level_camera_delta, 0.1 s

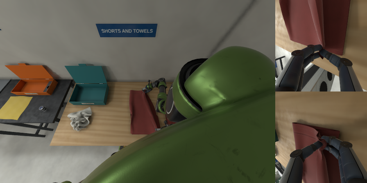R 74 910 526, -48 87 3, 86 47 18, 0, tips 0 -4 140, 12 9 144, -12 9 145. L 178 895 101, -49 86 11, 87 49 0, 0, tips 0 5 141, 12 -6 144, -12 -7 144. Base. Head -35 60. Camera 959, 0 87 50, 100 0 0

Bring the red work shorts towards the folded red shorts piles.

R498504500499500493500t500517490i500484492m500483491 L500508500497500492500t500482489i500516492m500516492 B500500500 E500500
